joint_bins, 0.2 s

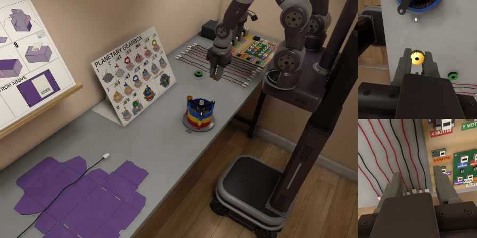R joints 7 17 40 87 0 37 -6, 438 -235 153, -2 0 -100, -2 -100 0, 56. L joints 9 9 20 130 1 21 75, 323 229 183, 1 0 -100, 100 -10 1, 23. Torso joints 794. Base. Camera -123 1292 948, 37 -64 -67, -83 -55 7

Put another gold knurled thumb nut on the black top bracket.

133 168 114 88 129 140 120 151 138 128 132 130 125 123 199 43 128 128 128 128
